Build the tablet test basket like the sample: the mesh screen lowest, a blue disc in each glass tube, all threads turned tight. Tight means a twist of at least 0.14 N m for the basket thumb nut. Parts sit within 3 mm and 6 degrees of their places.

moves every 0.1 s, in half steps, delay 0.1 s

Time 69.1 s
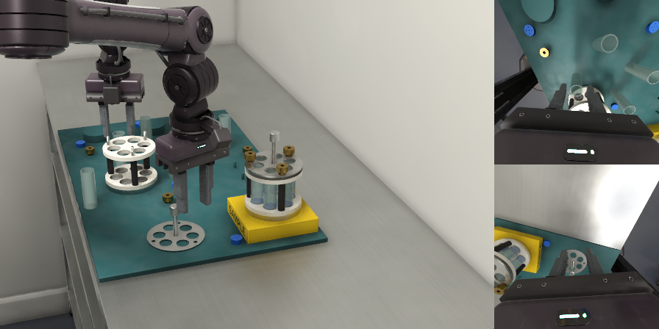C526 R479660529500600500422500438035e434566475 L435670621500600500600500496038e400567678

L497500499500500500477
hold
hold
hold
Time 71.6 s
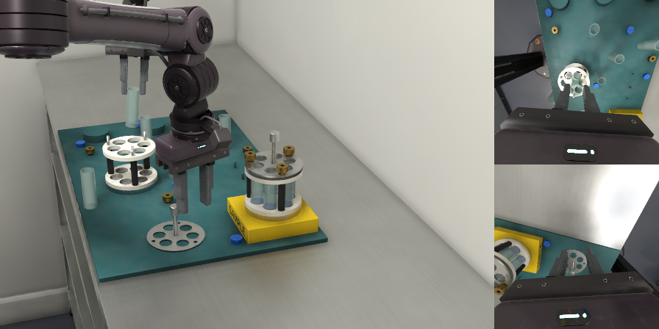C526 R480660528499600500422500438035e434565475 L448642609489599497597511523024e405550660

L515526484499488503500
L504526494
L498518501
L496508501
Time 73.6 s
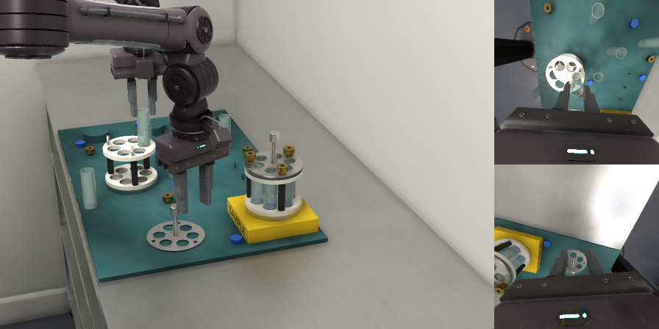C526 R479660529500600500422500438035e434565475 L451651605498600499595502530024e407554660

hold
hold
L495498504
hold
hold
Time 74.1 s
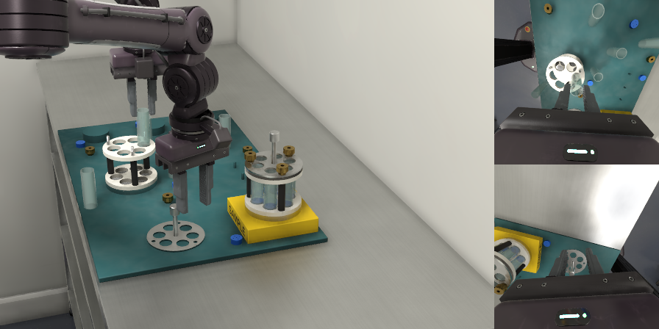C526 R479660529500600500422500438035e434565475 L450651605498600499595502530024e407554660

hold
L494508500500500496500
L494520500502500493500
L494530500
L496538501e511516490
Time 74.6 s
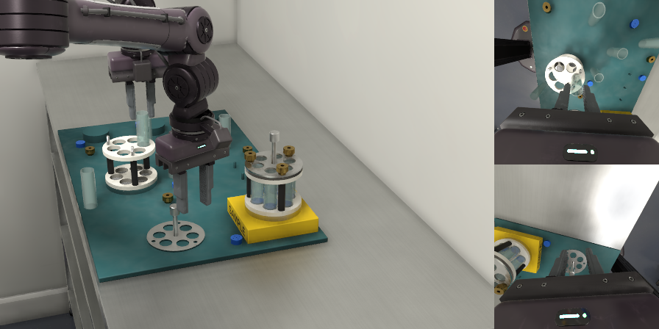C526 R479660529500600500422500438035e434565475 L450654605501600500595499530024e408556661

L498540501
L498538501
L496530501
L496522501
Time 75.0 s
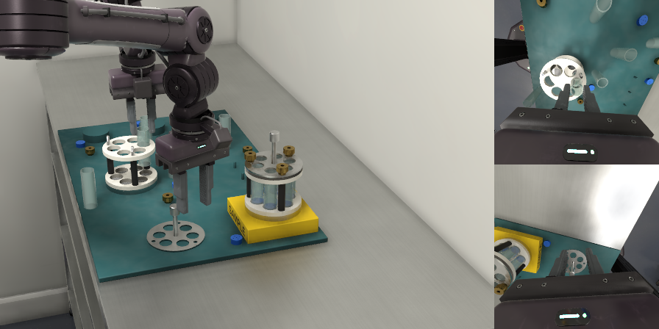C526 R479660529500600500422500438035e434566475 L450661605501600500595499530024e409559660

L498514501
L496510501
L496508501
L496506501
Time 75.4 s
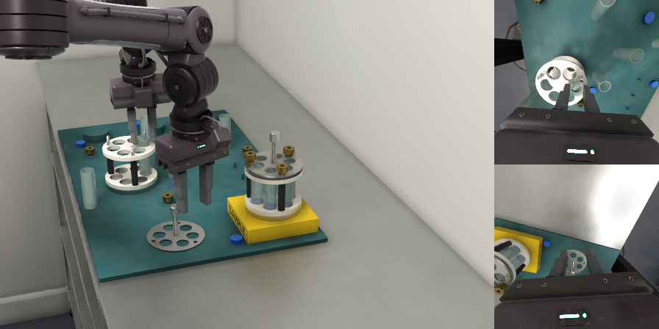C526 R479660529500600500422500438035e434566475 L450666605501600500595499530024e410562659

hold
hold
L496500501
L496498501499500498500
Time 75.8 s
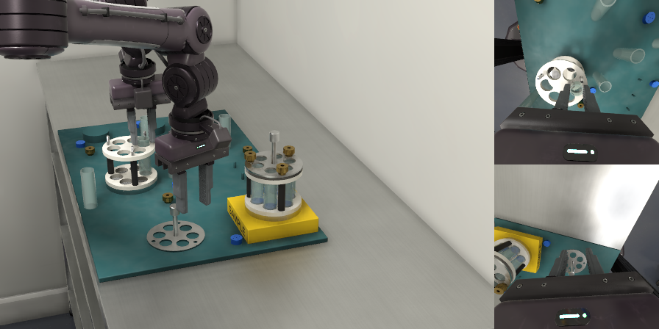C526 R479660529500600500422500438035e434566475 L450666605501600500595499530024e411562659

hold
L496498501499500498500
L498502501
L498504501
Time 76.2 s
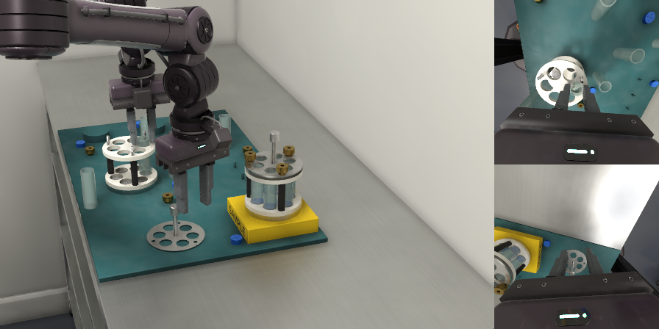C526 R479660529500600500422500438035e434566475 L450666605502600500595498530024e410562660

hold
hold
L499500503499500498500
L499498503
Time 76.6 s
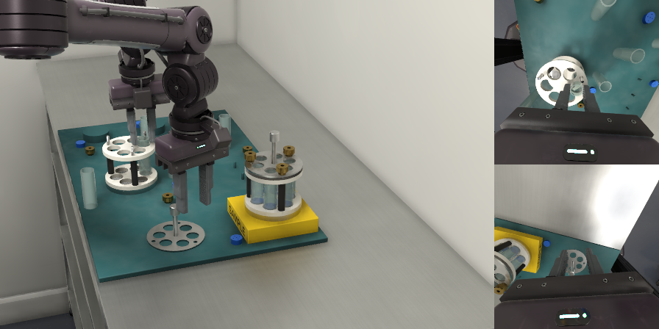C526 R479660529500600500422500438035e434566475 L450666605502600500595498530024e410562660

L496496501
L496496501499500498500
L496502501
L496506501
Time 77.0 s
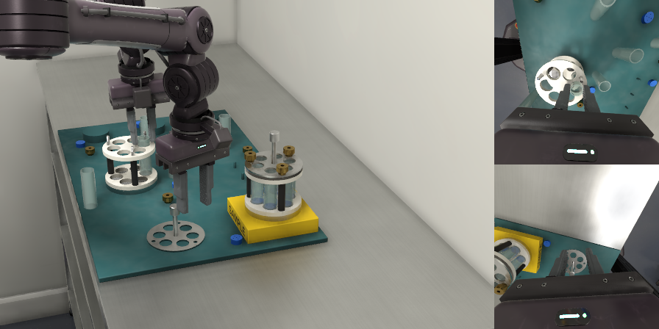C526 R479660529500600500422500438035e434566475 L450666605503600499595497530024e410562660

hold
hold
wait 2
L496498501500500500510
L496498501500500500507
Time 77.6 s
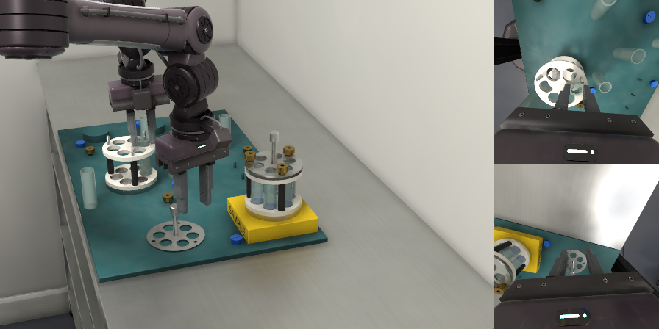C526 R479660529500600500422500438035e434566475 L450666605503600499595497530024e410562660

hold
L498500501
hold
hold
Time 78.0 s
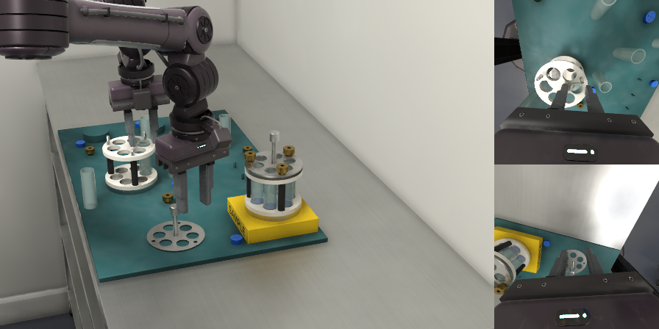C526 R479660529500600500422500438035e434566475 L450666605503600500595497530031e410562660

L496488501
L496472501
L516466509500500500507
L546472521501500502500e503486484
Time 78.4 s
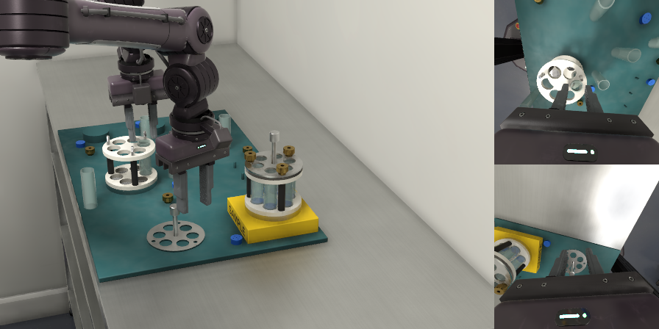C526 R479660529500600500422500438035e434566475 L450663605503600500595497530031e410561661

L560486525500498504500
L555506522500498504500
L536518517501500502500
L516520509
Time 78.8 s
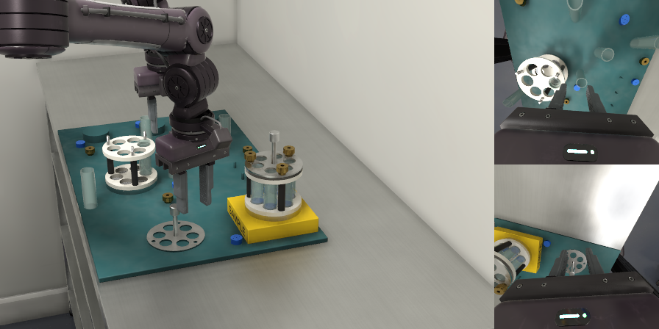C526 R480660529500600500422500438035e434565475 L462662610500600500595500531038e411560657

L501514504
hold
L496500501500500500500
hold
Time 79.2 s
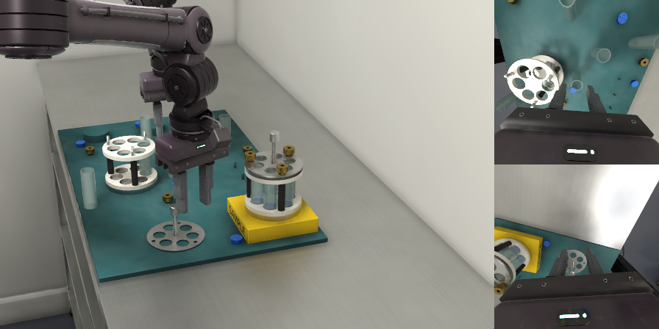C526 R479660529500600500422500438035e434565475 L464664610500600500595500531038e412562656

hold
hold
L497508503
L497516503
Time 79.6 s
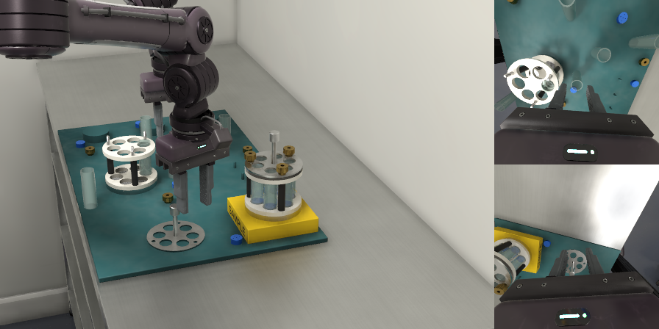C526 R479660529500600500422500438035e434565475 L464665610500600500595500531038e412562656

L496520501
L496520501
L498516501
L498508501
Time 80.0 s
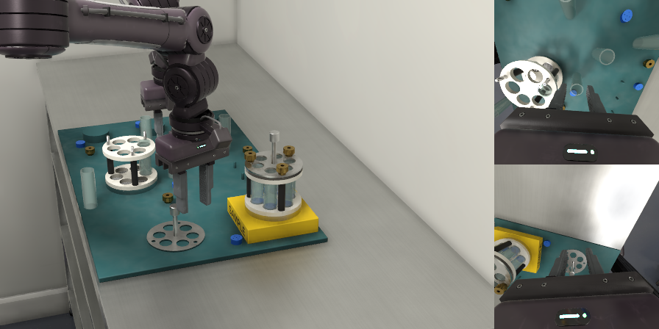C526 R479660529500600500422500438035e434565475 L464670610500600500595500531038e413566655

hold
hold
L496498501500500500477
hold
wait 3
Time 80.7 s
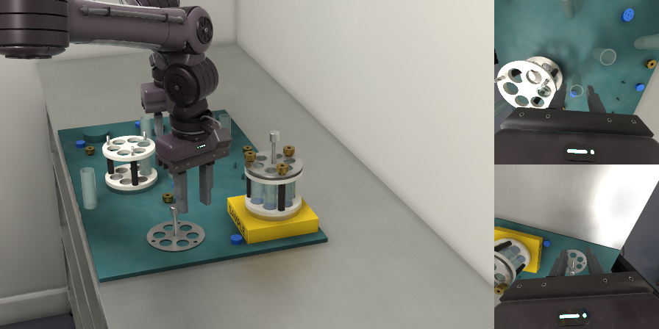C526 R479660529500600500422500438035e434565475 L464670610500600500595500531038e413566655

hold
hold
hold
hold
L496488501
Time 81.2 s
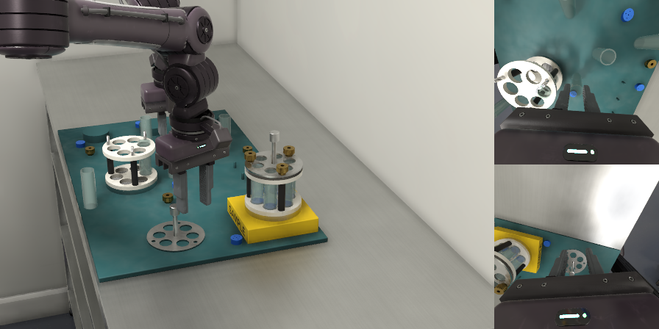C526 R479660529500600500422500438035e434565475 L464670610500600500595500531024e413566655

L496478501
L496482501
hold
hold
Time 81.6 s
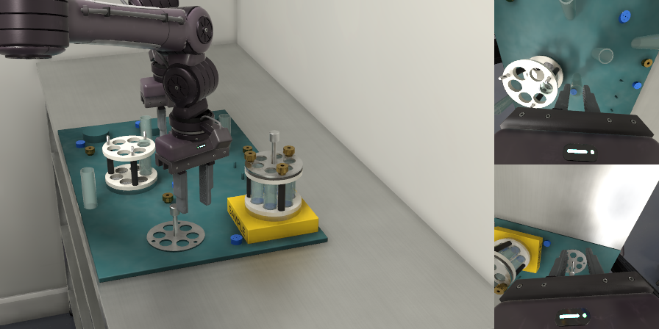C526 R479660529500600500422500438035e434565475 L464667610500600500595500531024e413564656

hold
L498482501
L496460501e492474496
L492434501499500498500
L484416497501500497500
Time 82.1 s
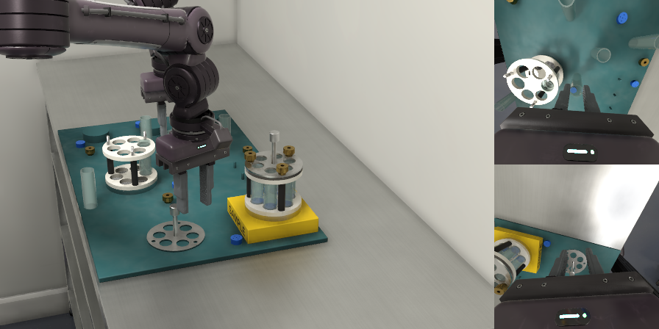C526 R480660529499600500422500438035e434565475 L464663610500600500595500531024e412561656

L467412491501500497500
L447422483502500495500
L425448476503500490500
L411476473503500490500e477476519
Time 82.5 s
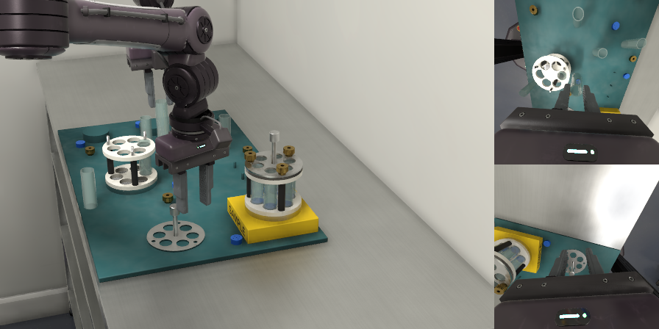C526 R479660529500600500422500438035e434566475 L455644607504600501595495531024e404550661

L409492472503500490500e484482510
L415500472503500490500e492490503
L437512479502500493500
L461522487500500496500
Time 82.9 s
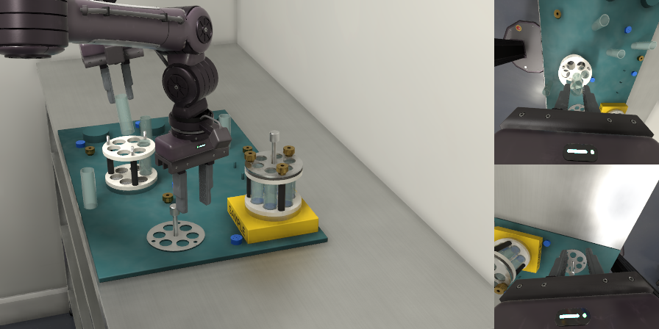C526 R479660529500600500422500438035e434565475 L437643601512599504594487531024e402547662

L481526494
L494522500
L497510503500500500500
L496502501
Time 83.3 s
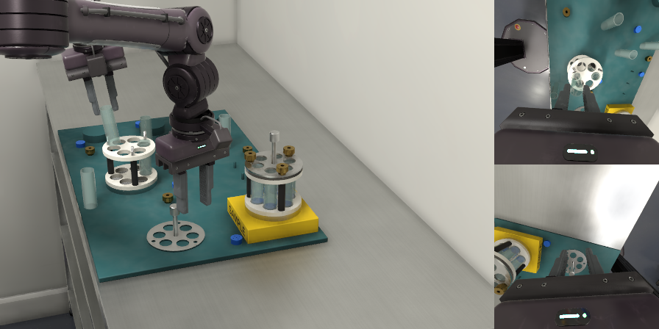C526 R480660529499600500422500438035e435565476 L434648600513599504594486531024e404549662

hold
hold
hold
hold
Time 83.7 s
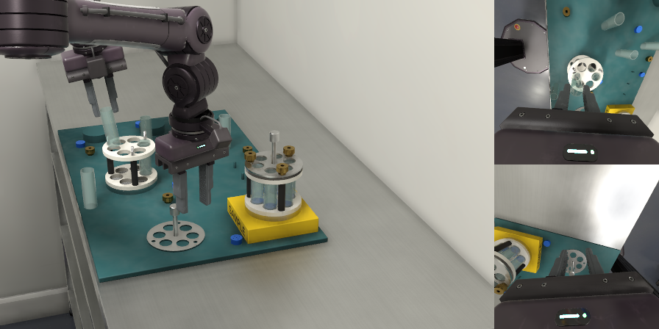C526 R479660529500600500422500438035e434565475 L433648600513599504594486531024e404549662

L499498503
L501498502
hold
hold
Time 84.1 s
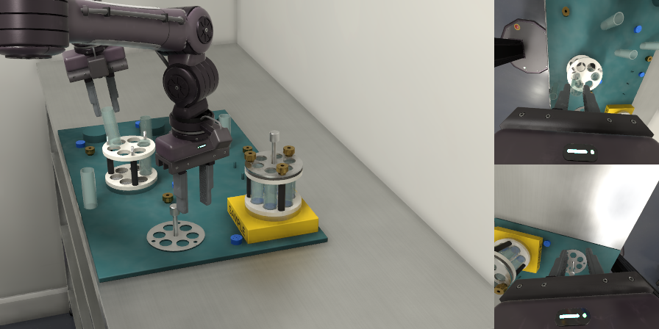C526 R479660529500600500422500438035e434565475 L434648600513599504594486531024e404549662

hold
L496504500
L496510500501500502500
L496510501
L496506501
